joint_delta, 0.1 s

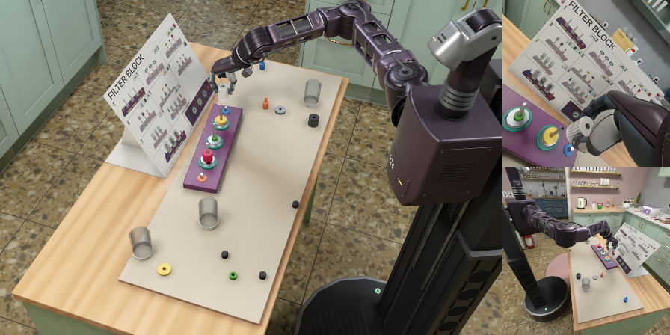R joints 71 87 -78 102 -121 57 -130, 451 -475 156, 0 0 -100, 91 -42 0, 26, tips 13 18 104, 20 55 106, 6 57 106, -8 34 48, -18 34 43. Torso joints 685. Base. Camera 562 749 1168, -11 -67 -74, -99 13 4

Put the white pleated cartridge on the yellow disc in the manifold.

R496490501515493498502485t501509498i499495499m500496499r500500500l500500500 B500500500
